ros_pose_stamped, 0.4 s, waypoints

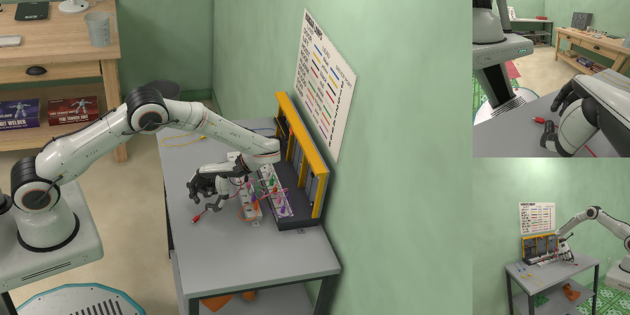R 525 -35 841, -44 -22 -87, -45 89 0, 10, tips 24 44 155, 25 89 157, 9 62 105, -14 57 94, -30 55 85. Base. Camera 66 -1074 2033, 37 66 -65, 89 -45 4
pose: {position: {x: 0.5247, y: -0.0349, z: 0.8414}, orientation: {x: 0.222, y: -0.942, z: 0.060, w: 0.245}}
gripper: {position: 0.0105}
thumb: {thumb_x: 0.0243, thumb_y: 0.0438, thumb_z: 0.1547}
index: {index_x: 0.0246, index_y: 0.0894, index_z: 0.1568}
middle: {middle_x: 0.0093, middle_y: 0.0618, middle_z: 0.1049}
ring: {ring_x: -0.0142, ring_y: 0.0569, ring_z: 0.0938}
little: {little_x: -0.0302, little_y: 0.0551, little_z: 0.0846}
base: {forward: 0.0000, left: 0.0000, turn_left: 0.000}

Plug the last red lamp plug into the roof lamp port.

pose: {position: {x: 0.4977, y: -0.0443, z: 0.8088}, orientation: {x: 0.231, y: -0.940, z: 0.059, w: 0.245}}
thumb: {thumb_x: 0.0244, thumb_y: 0.0434, thumb_z: 0.1547}
index: {index_x: 0.0244, index_y: 0.0890, index_z: 0.1567}
middle: {middle_x: 0.0092, middle_y: 0.0620, middle_z: 0.1052}
ring: {ring_x: -0.0143, ring_y: 0.0570, ring_z: 0.0934}
little: {little_x: -0.0298, little_y: 0.0551, little_z: 0.0846}
base: {forward: -0.0001, left: 0.0001, turn_left: 0.000}
